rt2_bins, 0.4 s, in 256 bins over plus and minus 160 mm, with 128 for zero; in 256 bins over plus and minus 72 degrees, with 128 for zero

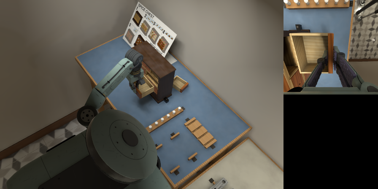R 468 430 179, 0 -1 -100, -100 2 0, 12. Base. Camera -3 -302 1339, 33 47 -82, 82 -58 0

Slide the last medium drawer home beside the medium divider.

0 141 132 129 128 128 130 255 128 128 128
